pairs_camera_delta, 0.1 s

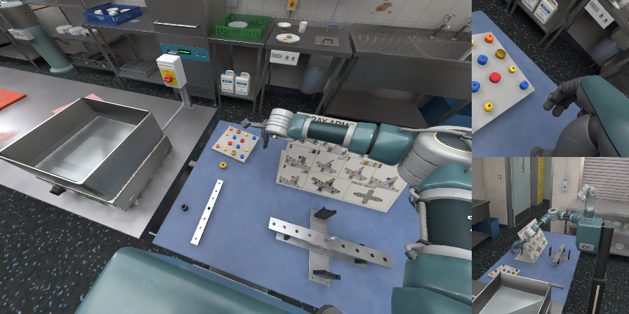R 126 -73 685, 0 58 82, 10 -81 57, 49, tips 15 14 124, 24 79 125, 6 79 125, -10 40 66, -22 39 59. Base. Head 18 54. Camera 645, -1 -59 -81

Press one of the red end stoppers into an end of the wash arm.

position x=-4 y=+1 z=-3 rotation rx=+0.1 ry=+0.1 rz=-0.1 thumb thumb_x=+0 thumb_y=+0 thumb_z=+0 index index_x=+0 index_y=+0 index_z=+0 middle middle_x=+0 middle_y=+0 middle_z=+0 ring ring_x=+0 ring_y=+0 ring_z=+0 little little_x=+1 little_y=+1 little_z=-1 | base forward=-1 left=+0 turn_left=+0.0
